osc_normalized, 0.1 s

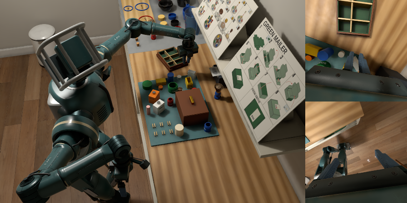R 259 -373 1119, 0 0 -100, 0 -100 0, 110. L 513 512 949, -5 14 -99, 94 35 0, 16. Base. Camera 430 -1031 2242, -6 68 -73, 100 4 -4

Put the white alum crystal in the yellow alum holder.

[0.000, 0.000, 0.000, 0.000, 0.000, 0.000, -1.00, 0.036, -0.052, -0.003, 0.030, 0.002, -0.238, 0.71, 0.000, 0.000, 0.000]
